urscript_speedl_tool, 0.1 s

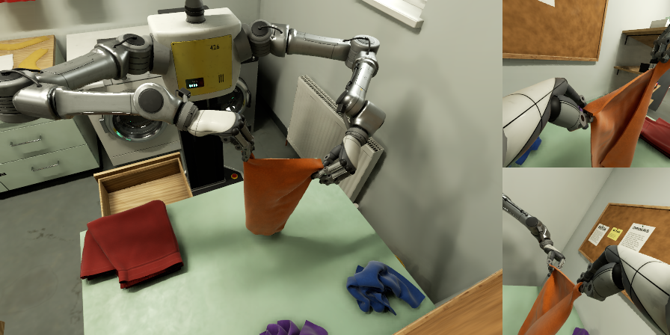R 11 472 472, 53 84 -7, 82 -53 -22, 0, tips 18 46 134, 27 57 136, 6 46 131, -11 51 131. L 220 606 509, -70 69 -18, -3 22 98, 0, tips 19 -51 133, 27 -59 137, 5 -41 130, -11 -51 132. Base. Camera 1748, 3 75 66, 100 -5 0

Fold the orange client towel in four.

speedl(in_tool([-0.020, -0.003, 0.008, 0.03, -0.21, 0.40]), a=5) # right
rq_move(255) # right
set_thumb([0.000, 0.000, 0.000]) # right
set_index([0.000, 0.000, 0.000]) # right
set_middle([0.000, 0.000, 0.000]) # right
set_ring([0.000, 0.000, 0.000]) # right
speedl(in_tool([0.027, 0.018, -0.092, 0.15, -0.35, 0.03]), a=5) # left
rq_move(255) # left
set_thumb([0.000, 0.000, 0.000]) # left
set_index([0.000, 0.000, 0.000]) # left
set_middle([0.000, 0.000, 0.000]) # left
set_ring([0.000, 0.000, 0.000]) # left
set_base([0.000, 0.000, 0.00])
